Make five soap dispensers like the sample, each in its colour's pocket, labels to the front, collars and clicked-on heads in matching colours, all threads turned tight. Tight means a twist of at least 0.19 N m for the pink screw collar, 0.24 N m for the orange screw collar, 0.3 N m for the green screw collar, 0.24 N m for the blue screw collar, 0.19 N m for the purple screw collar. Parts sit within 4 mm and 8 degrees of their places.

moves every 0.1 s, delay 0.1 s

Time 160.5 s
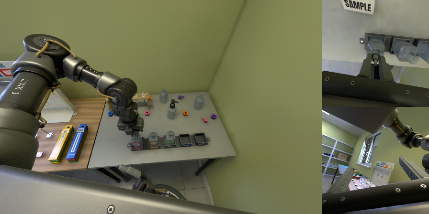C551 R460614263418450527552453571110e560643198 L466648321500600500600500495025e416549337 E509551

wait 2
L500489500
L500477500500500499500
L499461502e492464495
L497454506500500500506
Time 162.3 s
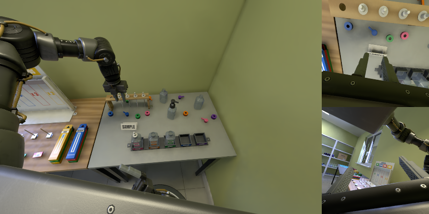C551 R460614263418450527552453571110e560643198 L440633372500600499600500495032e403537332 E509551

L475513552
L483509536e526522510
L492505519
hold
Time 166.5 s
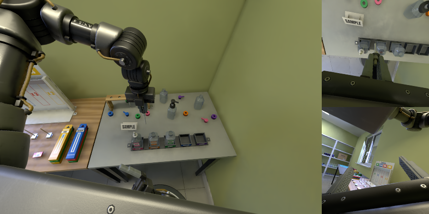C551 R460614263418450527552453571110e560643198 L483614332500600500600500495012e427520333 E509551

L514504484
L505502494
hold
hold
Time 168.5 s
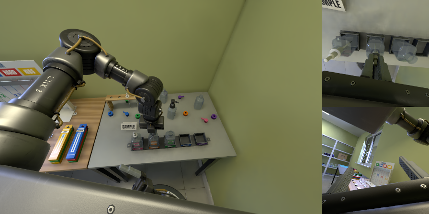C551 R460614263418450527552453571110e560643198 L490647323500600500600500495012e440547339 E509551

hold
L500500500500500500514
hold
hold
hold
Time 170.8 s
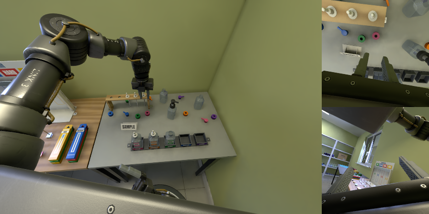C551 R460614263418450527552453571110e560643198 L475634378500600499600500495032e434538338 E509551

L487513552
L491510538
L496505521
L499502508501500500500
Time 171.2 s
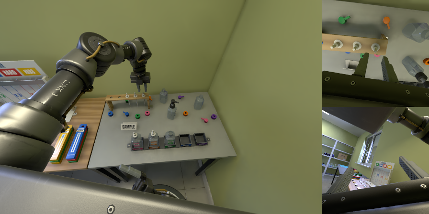C551 R460614263418450527553453571110e560643197 L470638396500600499600500495032e449548338 E509551

L500500502
hold
hold
L501507500
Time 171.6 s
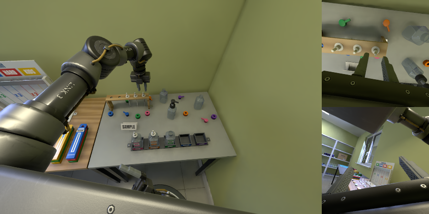C551 R460614263418450527552453571110e560643198 L470638397500600500600500495032e452551338 E509551

L501515500
L500524499
L499526500
L500522500
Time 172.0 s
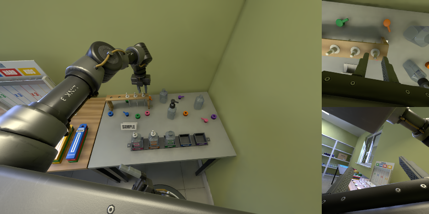C551 R460614263418450527552453571110e560643198 L470644397500600500600500495032e453554338 E509551

L501515500500500500477
L500508500
hold
hold
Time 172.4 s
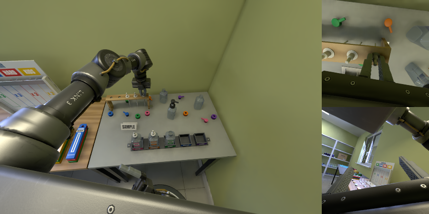C551 R460614263418450527552453571110e560643198 L470650397500600500600500495012e455560337 E509551

L500500500
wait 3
L500490500
L500478500
L500456500
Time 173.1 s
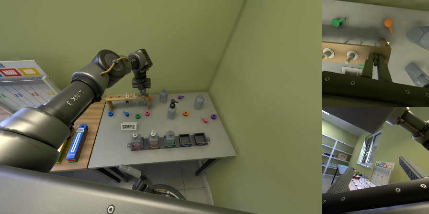C551 R460614263418450527552453571110e560643198 L470649397500600500600500495012e455560337 E509551

L500440499
L501428499
L501429498
L503440495500500500500
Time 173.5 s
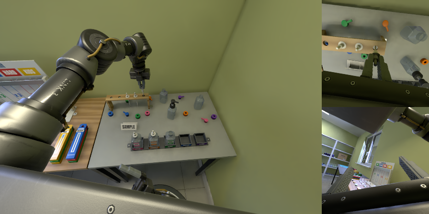C551 R460614263418450527552453571110e560643198 L470629397500600501600500495012e451544338 E509551

L506451490
L511465479
L518473469
L525483458
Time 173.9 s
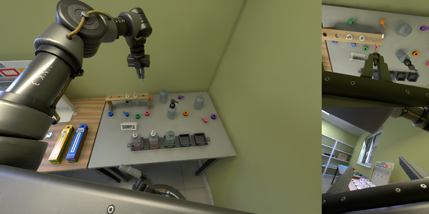C551 R460614263418450527552453571110e560643198 L472610394500600501600500495012e448529336 E509551

L530492449e480480495
L535502442e483487496
L538509437
L540513435e502497499
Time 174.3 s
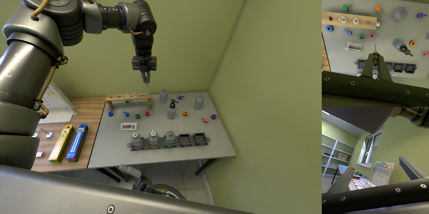C551 R460614263418450527552453571110e560643198 L483605376500600501600501495012e440521334 E509551

L540514434e513496498
L540514434e520497498
L540514433e526503499
L539514436e531507499
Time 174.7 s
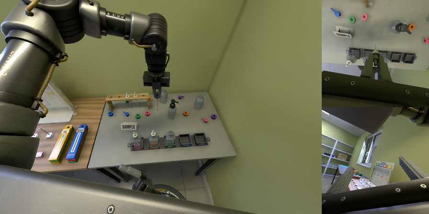C551 R460614263418450527552453571110e560643198 L498610352500600501600500495012e443519333 E509551

L537513440e534508498
L529510452
L519506467
L509504483
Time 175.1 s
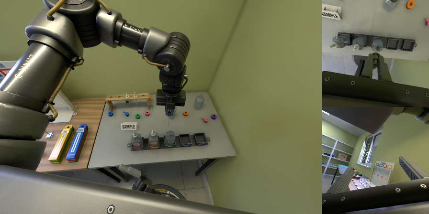C551 R460614263418450527552453571110e560643198 L511615330500600501600500495012e455522332 E509551

L503502494
hold
hold
hold
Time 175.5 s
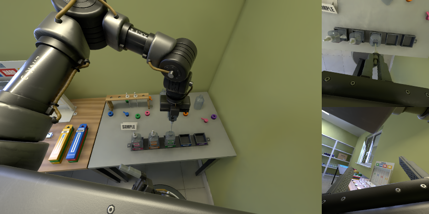C551 R460614263418450527552453571110e560643198 L514616325500600500600500495012e458523332 E509551

L500508500
L500517499
L500529499
L500535500
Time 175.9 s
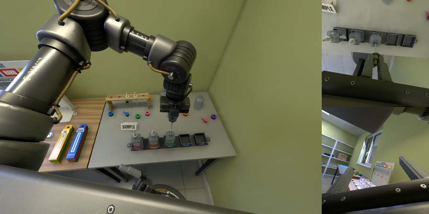C551 R460614263418450527552453571110e560643198 L514618325500600500600500495012e458525333 E509551

L500540501
L500540500
L500539500
L499535500e506524502
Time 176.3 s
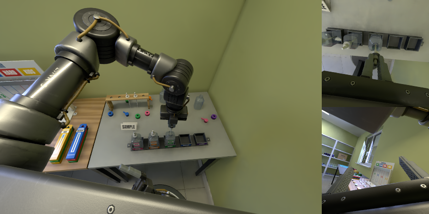C551 R460614263418450527552453571110e560643198 L514633325500600500600500495012e460535335 E509551

L499529500
L500521499
L500516500
L500513500
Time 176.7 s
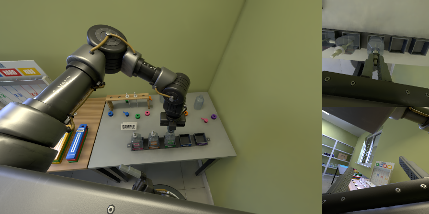C551 R460614263418450527552453571110e560643198 L513644325500600500600500495012e462543335 E509551

L500508500
hold
hold
L500501500500500500514
hold
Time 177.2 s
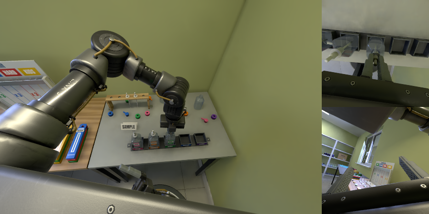C551 R460614263418450527552453571110e560643198 L514647325500600500600500495012e463546336 E509551

hold
L500500500
hold
hold
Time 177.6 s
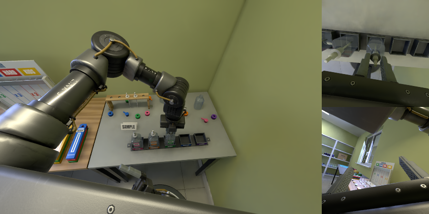C551 R460614263418450527552453571110e560643198 L514648325500600500600500495026e463547336 E509551

L500490500
L500480500
L500465501
L498458503500499500528
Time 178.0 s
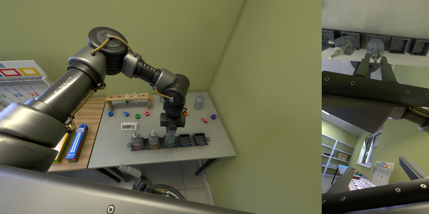C551 R460614263418450527552453571110e560643198 L514643325500600500600500495026e462544335 E509551

L492465511500497500500
L485482521499496500500
L476506534499493500500
L470524544500491500500e474514507
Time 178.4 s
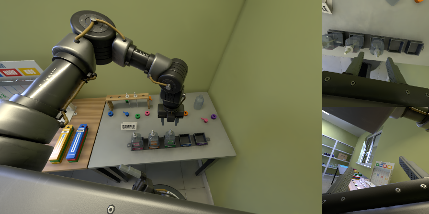C551 R460614263418450527552453571110e560643198 L510632331500600500600500498054e457535336 E509551

L466536548500490500500
L465540550500490500500
L465540550500490500500
L465541550501490500500
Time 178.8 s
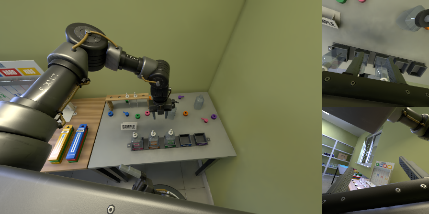C551 R460614263418450527552453571110e560643198 L498645348500600499599500511054e447543338 E509551

L466541550501490500500
L465541550501489500500
L467540549500490500500
L469537545501490500500
